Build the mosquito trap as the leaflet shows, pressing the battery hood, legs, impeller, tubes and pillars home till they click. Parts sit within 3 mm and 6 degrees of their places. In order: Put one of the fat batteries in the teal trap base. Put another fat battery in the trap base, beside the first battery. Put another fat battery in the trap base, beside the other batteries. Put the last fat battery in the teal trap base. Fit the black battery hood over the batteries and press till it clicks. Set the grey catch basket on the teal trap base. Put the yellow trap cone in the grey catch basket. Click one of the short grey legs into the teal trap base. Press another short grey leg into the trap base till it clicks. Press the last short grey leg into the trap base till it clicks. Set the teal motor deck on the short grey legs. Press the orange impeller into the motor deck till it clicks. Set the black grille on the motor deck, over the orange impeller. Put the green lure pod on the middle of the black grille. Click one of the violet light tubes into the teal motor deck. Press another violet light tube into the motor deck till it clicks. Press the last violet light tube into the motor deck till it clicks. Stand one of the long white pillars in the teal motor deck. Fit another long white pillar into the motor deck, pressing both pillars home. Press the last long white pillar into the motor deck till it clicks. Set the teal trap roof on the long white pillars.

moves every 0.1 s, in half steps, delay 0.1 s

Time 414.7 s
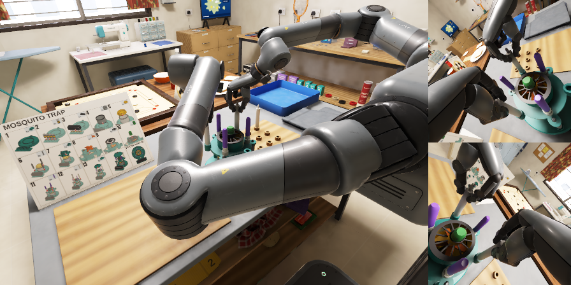C534 R516592440495600508408493539008t517534623i524556624m506561624r486542556e623531459 L492592418500600500476500403011t516470624i524444626m506440625r486441621e486566308

R501512502t503528488i499487495m500485492r500500501 L500508500t502481494i499509496m500503498r501506500
R501522502t504532485i499485494m500483491 L500514500t504470488i499515493m500506496
R501530502 L498516501t503473490
R501536502m500482492 L498518501t504472488i499517492m500509496
R500538504t504532485i499485493m500484493r500500499 L496520502t505471487i499518492m500512495
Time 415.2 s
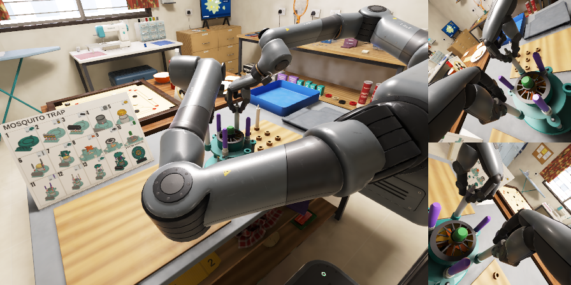C534 R516592439494599508408491539006t517536623i524556624m506561624r486542557e623532460 L492592418499600501476501403006t515465623i524445624m506439624r487447621e486566308

Lt506470486m500513495
hold
hold
R500530504 L493522504
R500524504 L493526504
R498522505 L494530501
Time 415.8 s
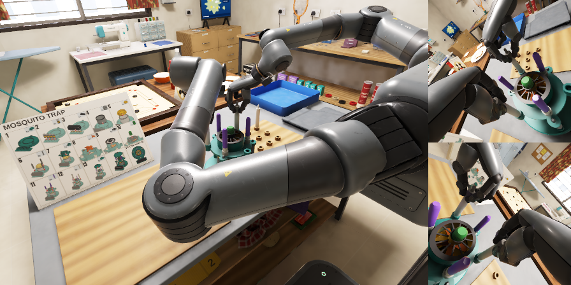C534 R517593439494599508408491539006t517537623i524556624m506562624r486542556e623532460 L492592418499600502476502403005t515464622i524446624m506438624r487447621e486566308

R497520504 L496532500t506470486m500512496
L496532500
R497520504
hold
R498520505 L494530506
R498518505 L493528504
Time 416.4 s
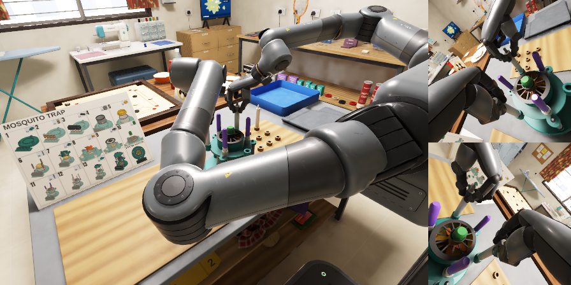C534 R517593439494599508408491539006t516537623i524556624m506562624r486542556e623532460 L492593418499600502476502403005t515464622i524448624m506438624r487447621e486566307

R497512504 L493520504
R497504504 L494508506
R497498504499500498500 L496500505
R499494503 L495494503
R499494503t504528487i499487494m500484493
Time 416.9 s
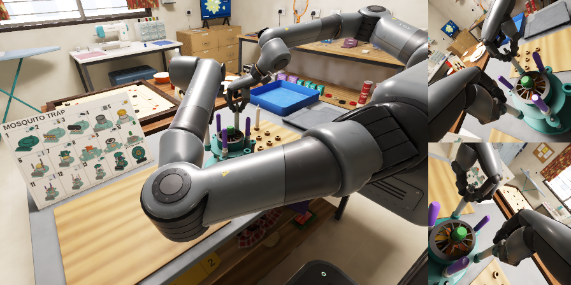C534 R517592440495600508408492539006t517537623i524556624m506562624r486542556e623532460 L492593418500600500476500403005t515464622i524447624m506438625r487447621e486566308

R501494502t503522491i499490496m500487495r500501500
Rt503525489i499488495m500485493
R502496499t504528487i499486494m500483492
R500498500t503523490i499488495m500486494
R502500499t501508498i500496499m500495499 L500500500
R502502499t500499500i500501500m500501500 L500502500
Rt500499500i500501500m500501500
